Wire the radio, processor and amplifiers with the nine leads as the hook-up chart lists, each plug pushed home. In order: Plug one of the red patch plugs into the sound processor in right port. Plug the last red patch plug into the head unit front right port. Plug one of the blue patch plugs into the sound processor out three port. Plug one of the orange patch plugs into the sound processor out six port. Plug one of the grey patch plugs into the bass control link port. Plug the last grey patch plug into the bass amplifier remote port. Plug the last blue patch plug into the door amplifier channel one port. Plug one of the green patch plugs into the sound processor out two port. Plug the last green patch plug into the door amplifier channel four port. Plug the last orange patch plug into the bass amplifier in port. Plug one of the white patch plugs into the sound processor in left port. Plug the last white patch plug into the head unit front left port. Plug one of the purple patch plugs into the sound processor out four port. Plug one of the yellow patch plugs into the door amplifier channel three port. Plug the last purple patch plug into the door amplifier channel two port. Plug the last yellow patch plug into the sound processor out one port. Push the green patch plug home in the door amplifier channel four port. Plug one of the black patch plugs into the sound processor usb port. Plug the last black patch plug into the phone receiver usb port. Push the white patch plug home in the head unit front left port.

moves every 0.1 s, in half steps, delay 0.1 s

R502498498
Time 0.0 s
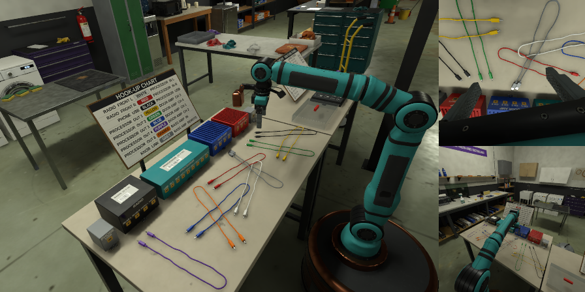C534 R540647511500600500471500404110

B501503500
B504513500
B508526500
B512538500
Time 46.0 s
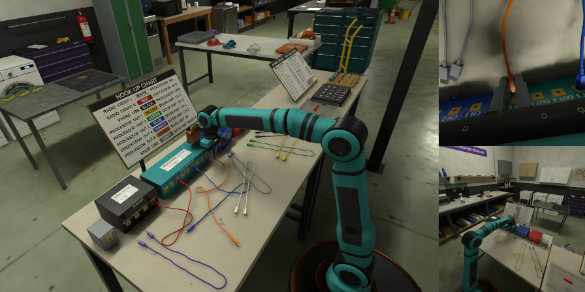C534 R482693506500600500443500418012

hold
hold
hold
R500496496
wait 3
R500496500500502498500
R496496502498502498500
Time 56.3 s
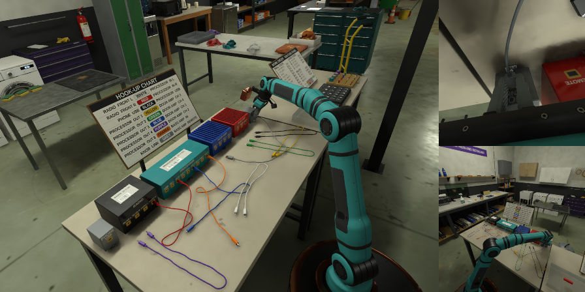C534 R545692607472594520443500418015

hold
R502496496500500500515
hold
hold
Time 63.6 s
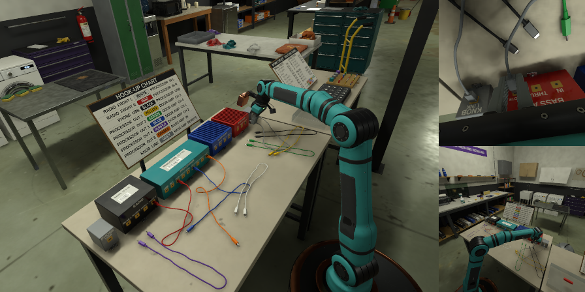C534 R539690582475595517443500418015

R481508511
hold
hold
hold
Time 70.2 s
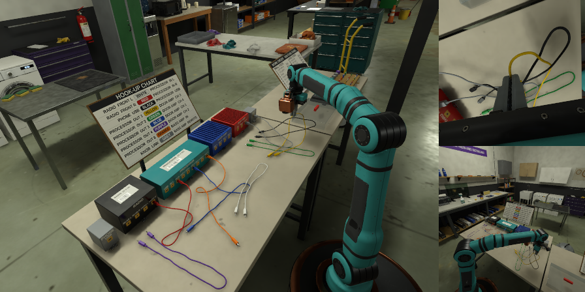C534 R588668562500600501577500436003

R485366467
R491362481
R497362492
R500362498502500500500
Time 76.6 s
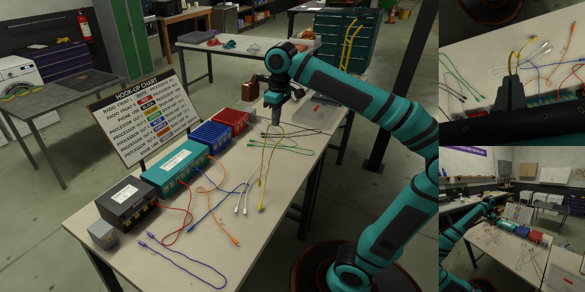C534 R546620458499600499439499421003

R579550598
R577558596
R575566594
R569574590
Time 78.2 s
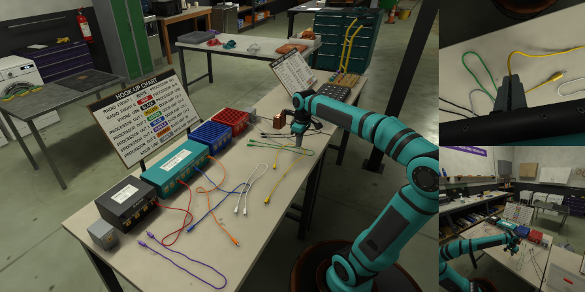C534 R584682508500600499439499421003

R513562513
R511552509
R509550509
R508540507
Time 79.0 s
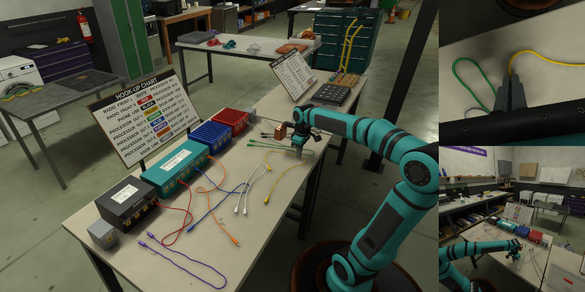C534 R587699512500600500439500421003

hold
hold
hold
R500498500
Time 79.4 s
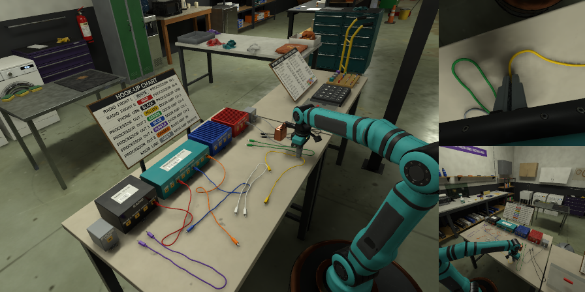C534 R587699512500600500439500421003

hold
hold
R500498500
hold
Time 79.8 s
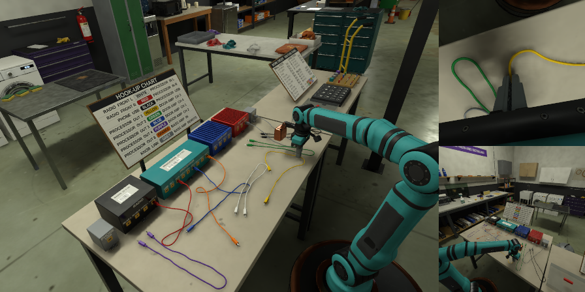C534 R587699512500600500439500421003

hold
hold
hold
hold
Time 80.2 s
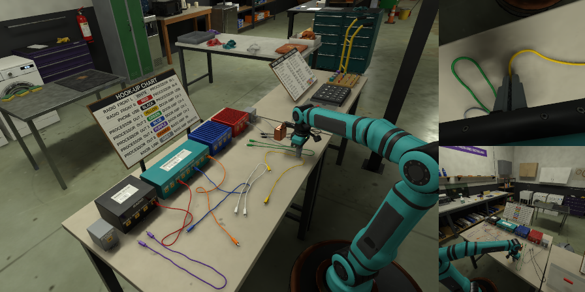C534 R587699512500600500439500421003

hold
hold
hold
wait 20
R502498498500500500519
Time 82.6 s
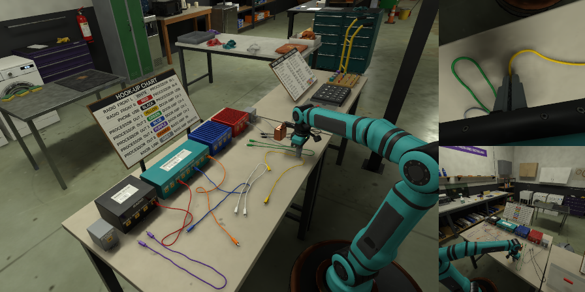C534 R587699512500600500439500421003

hold
hold
hold
R500494498
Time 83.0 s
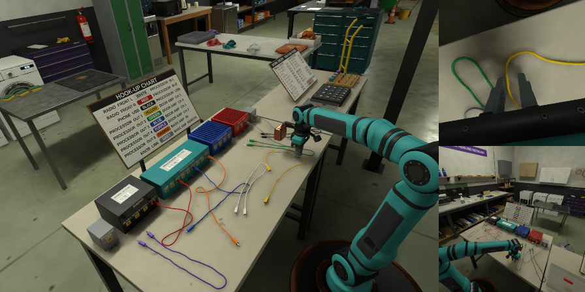C534 R587699512500600500439500421022

R500480498
R500460496
R493426491500496500500
R480404478500492500500
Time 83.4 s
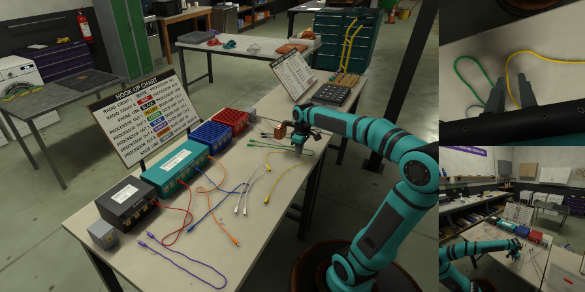C534 R587696512500600500439500421022

R445416454500480500500
R414450425500470500500
R389480407500462500500
R381494400500460500500
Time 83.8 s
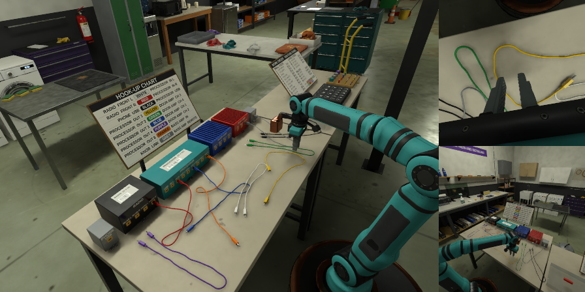C534 R579683505500600500447500415022

R381498400500460502500
R381500400498460502500
R383500401498460502500
R381500400498458502500
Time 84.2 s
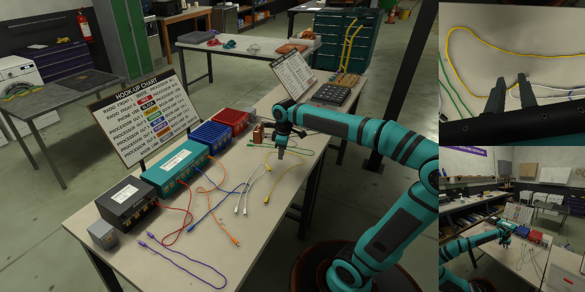C534 R558682488501600501469501405022

R381500400498458502500
R381500400498460502500
R381500400498460502500
R381500400498460502500
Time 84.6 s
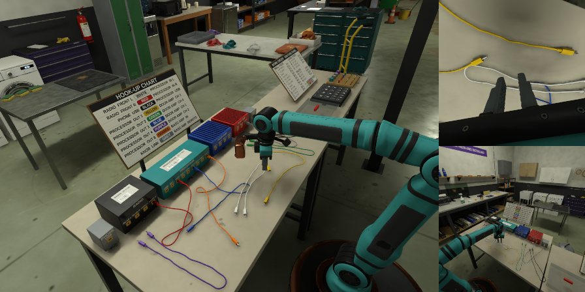C534 R537682471501600501494501400022

R381498400498458502500
R379500400498458502500
R379500400498460502500
R379500400498460502500
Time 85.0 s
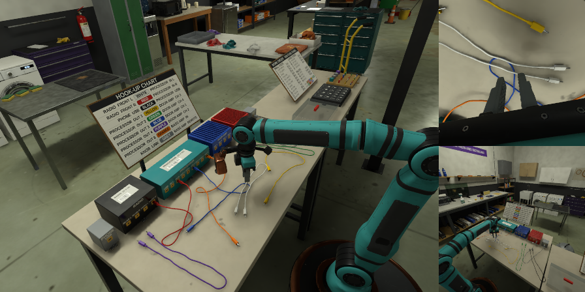C534 R515682454501600501519501402022

R381500400498460502500
R381500400498458502500
R381500400498460502500
R381500402498460502500
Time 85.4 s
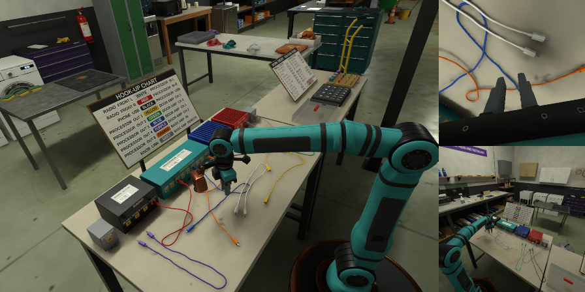C534 R494682436500600501543500410022

R381500402498460502500
R385506405498460500500
R400528416500466500500
R421552434500472500500
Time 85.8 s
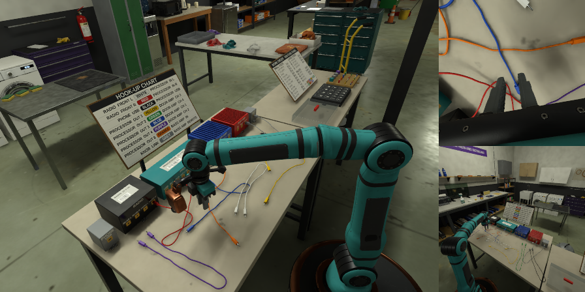C534 R473682419500600500564500423022

R453562462
R479554484498492502500
R496532498
hold
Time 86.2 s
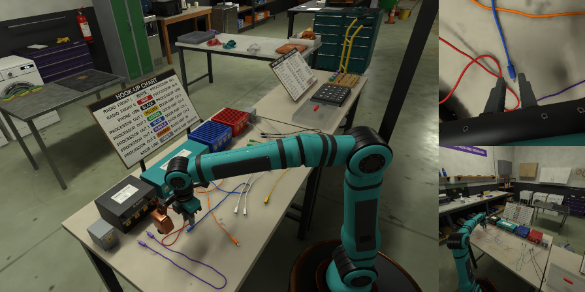C534 R462692410501600501573500432022

R502502500
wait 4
R502498502
hold
R504496502
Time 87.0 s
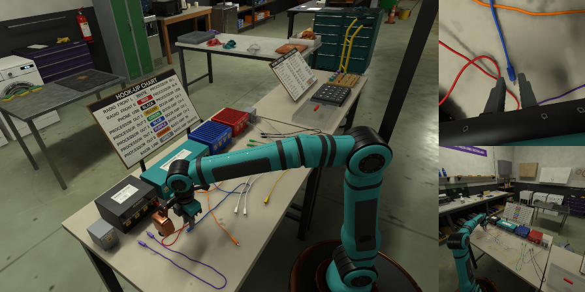C534 R462694410500600500573500432022

R504496502
hold
hold
hold
R502512500500500500504
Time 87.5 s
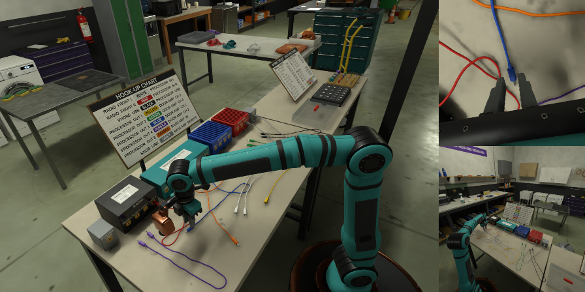C534 R462694411500600500573500432022

R500526500500498500500
R500538500
R502536500
R504526500
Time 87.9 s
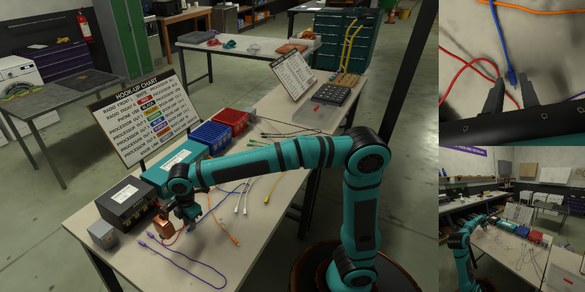C534 R462698410500600500574500433026

R502512500500500500474
hold
hold
R502500500
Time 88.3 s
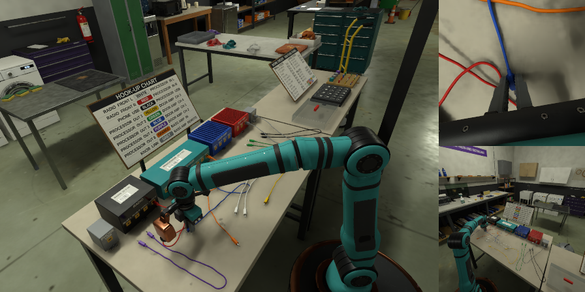C534 R462701410500600500574500433012

R504498500
R504484504
R505464508
R507426517
R510394523
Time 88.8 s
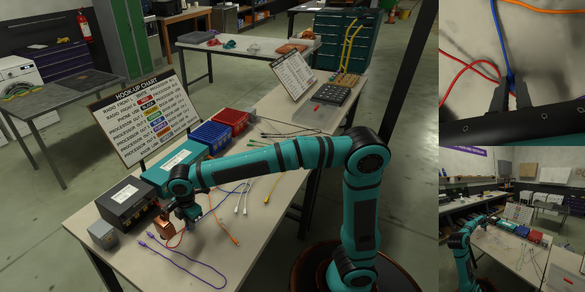C534 R462698411500600500574500433012

R515370535500504500500
R520364550500510500500
R528378574500524500500
R536400599500536500500
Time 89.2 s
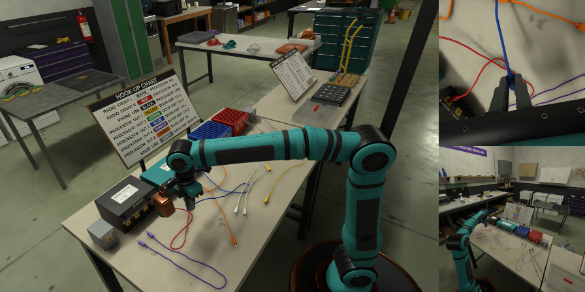C534 R465676418500600500571500430012

R545430620500550500500
R550450632502556500500
R553466639502560500500
R553474643502562500500
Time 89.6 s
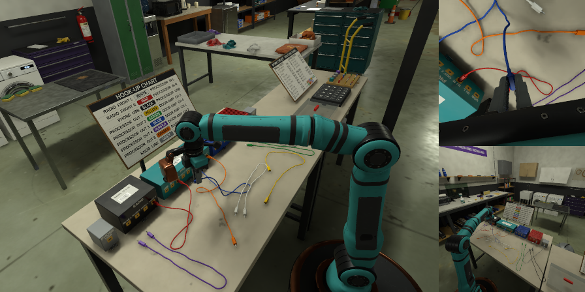C534 R472663439500600499547499412012

R553484645502562498500
R553494645502560498500
R551506642502558498500
R551514642502558500500
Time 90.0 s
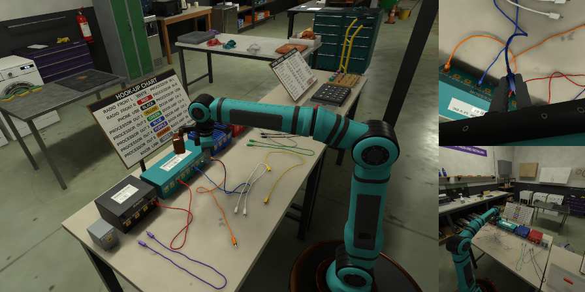C534 R481661464500600499512499401012

R551524642502558500500
R553530641502556498500
R551536638502554498500
R550538636502552498500
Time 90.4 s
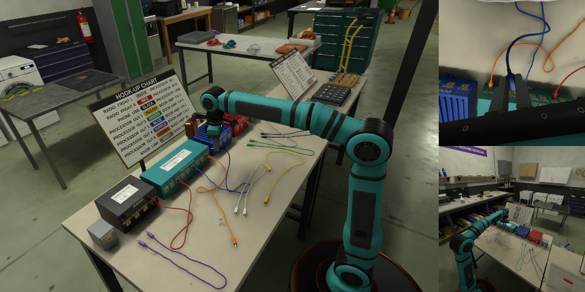C534 R490665489500600499477499403012

R546548632502550500500
R539558621502546500500
R525574594502534500500
R507588567502522498500
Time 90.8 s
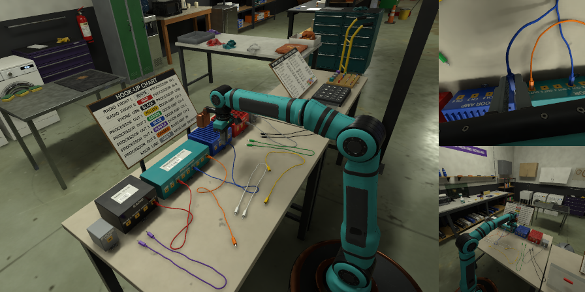C534 R498674512499600499449499414012

R491596541502512498500
R480590527
R474562520
R475530516
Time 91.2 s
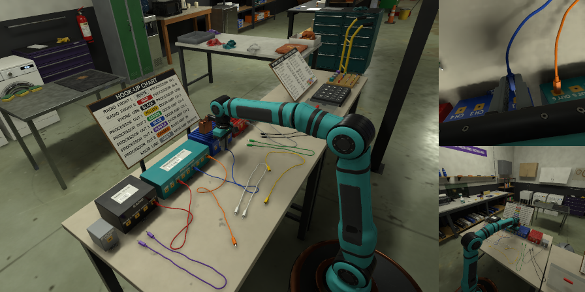C534 R496690520500600499442500418012

R481508511
hold
hold
R502496498
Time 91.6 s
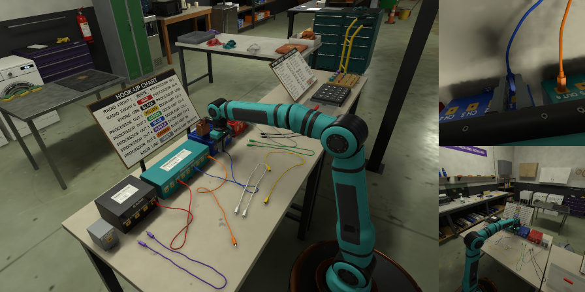C534 R493693522500600500442500418012

hold
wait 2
R500496496
R500496494
hold
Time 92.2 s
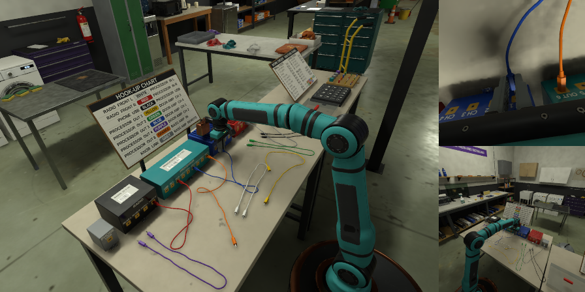C534 R493693522500600500442500418012

hold
hold
R498496500
R496496504502500502500
R492496505
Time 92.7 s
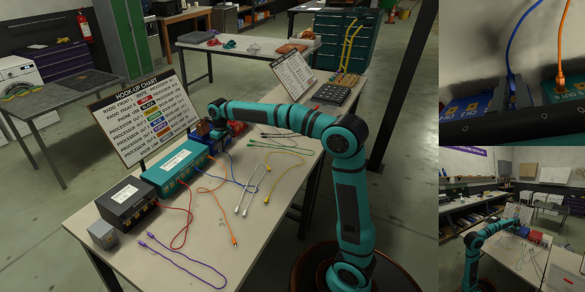C534 R492693522500600500442500418012

R487496509
R479496514
R473496518
R477498514
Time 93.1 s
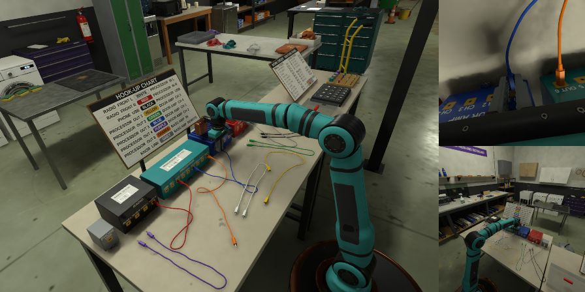C534 R490692524500600500443500418012

R483498509
hold
R494498504
R498498500
R502498496
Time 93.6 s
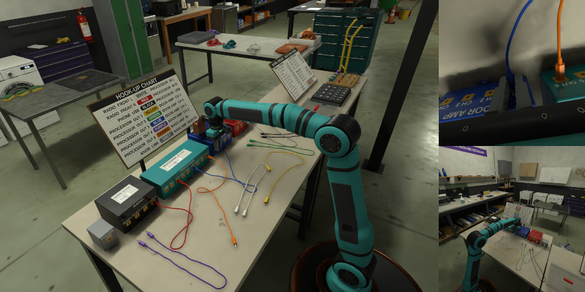C534 R488692525501600499442500418012

R504498496
hold
hold
R502498496500500500516
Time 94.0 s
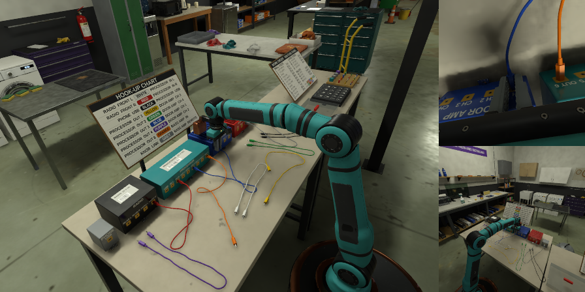C534 R488692525499600500443500418012

hold
hold
hold
R502494498
R506480496
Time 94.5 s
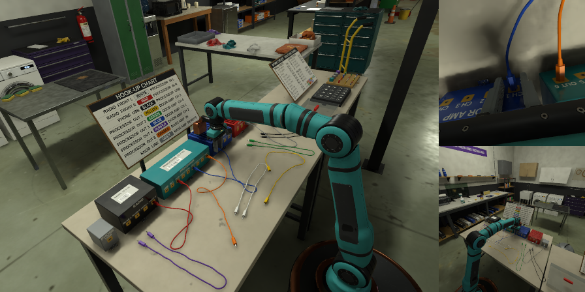C534 R489693525499600500443500418028

R514462495500498500500
R544444505504490504500
R577440522507482511500
R611456541509472515500
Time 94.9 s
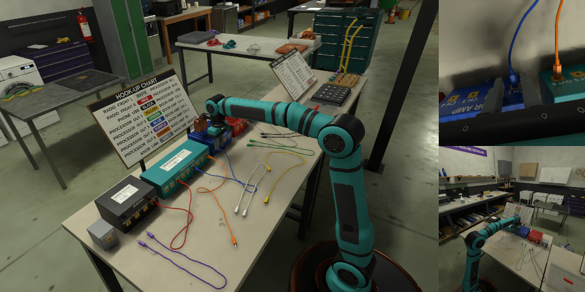C534 R491688525499600501444500417028

R628476554511466519500
R636494561509462519500
R636502563508462521500
R620522554507466519500
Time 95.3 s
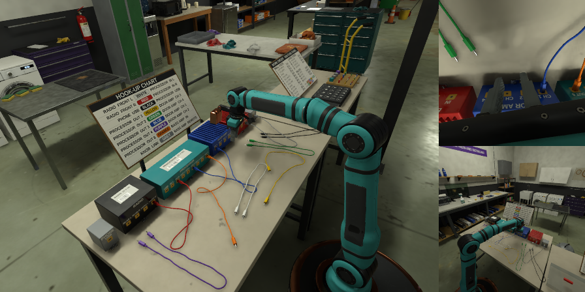C534 R512682534487599505461500408028

R597544542507472515500
R558558525503484508500
R525552510
R506532500
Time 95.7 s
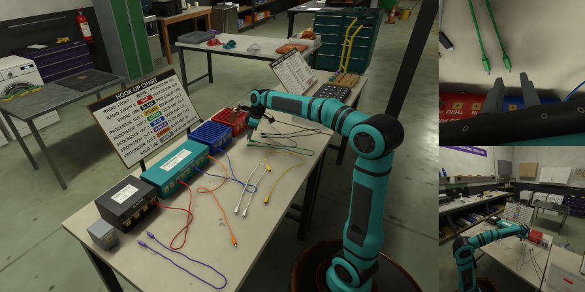C534 R530689542477597505478500402028

R500512496502500500500
hold
R502496498
hold
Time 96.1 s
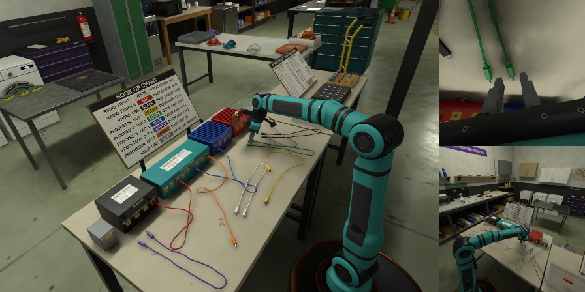C534 R531693543476597505479500402028

hold
hold
R500512498500498500500
R500526498
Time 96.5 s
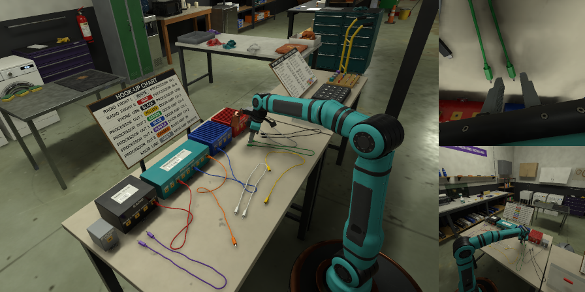C534 R531693543476597505479500402028

R500538500
R500534498
R502524498
R502512496500500500472
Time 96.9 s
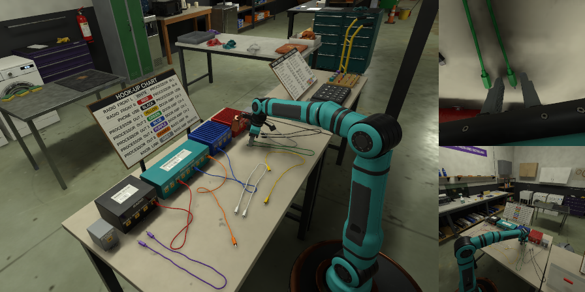C534 R530700543476597505480500402028

R502504498
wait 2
R500496498
R498482496
R495462492
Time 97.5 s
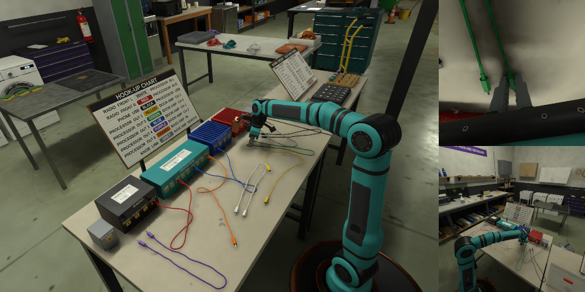C534 R531701543476597505480500402012

R489422483
R482390475
R471368462500502500500
R458370449500504500500
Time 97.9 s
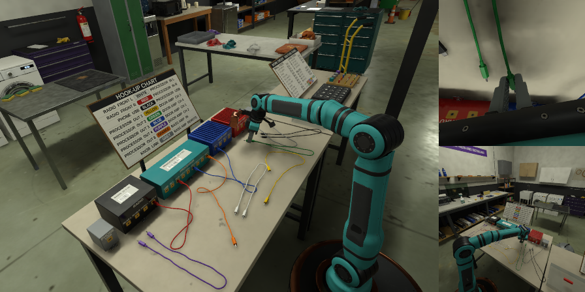C534 R529690541476597505480500402012

R439390427500510500500
R423412410500514500500
R412438395500518500500
R404456390500520502500
